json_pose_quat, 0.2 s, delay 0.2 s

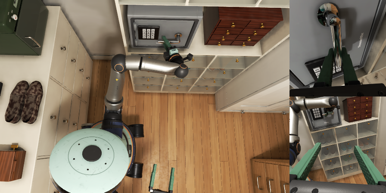R 325 -70 969, 16 98 -7, 95 -18 -26, 80. L 321 578 1024, -32 89 -33, 5 -33 -94, 17. Camera 232 30 1937, -1 25 -97, 100 3 0
{"right": {"position": [0.325, -0.070, 0.969], "rotation": [0.505, -0.616, -0.395, -0.458], "gripper": 0.080}, "left": {"position": [0.321, 0.578, 1.024], "rotation": [0.568, -0.806, -0.113, 0.118], "gripper": 0.017}}

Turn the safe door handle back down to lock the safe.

{"right": {"position": [0.324, -0.070, 0.969], "rotation": [0.505, -0.615, -0.396, -0.458]}, "left": {"position": [0.322, 0.580, 1.013], "rotation": [0.564, -0.807, -0.171, 0.053], "gripper": 0.000}}
